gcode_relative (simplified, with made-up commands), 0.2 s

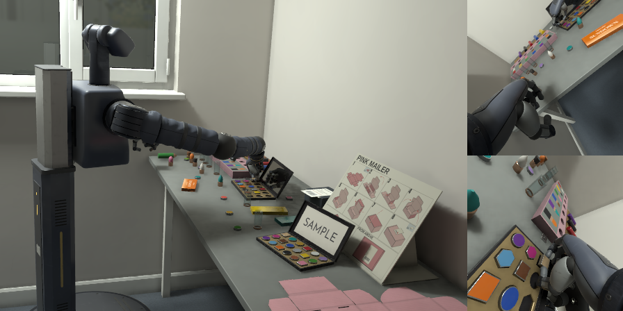R 724 -64 14, 31 -7 -95, 33 94 3, 11, tips 17 29 107, 18 64 108, 6 44 70, -9 41 63, -21 39 56. L 383 323 80, 4 2 -100, -94 34 -3, 22, tips 16 -21 106, 17 -72 108, 6 -43 74, -9 -40 66, -21 -39 59. Base. Camera -599 -1757 659, 56 79 -24, 82 -56 6

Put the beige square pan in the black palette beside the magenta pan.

T1 G91 G1 X0.1 Y-0.4 Z-2.4 A0.0 B0.0 C0.0 S8.3
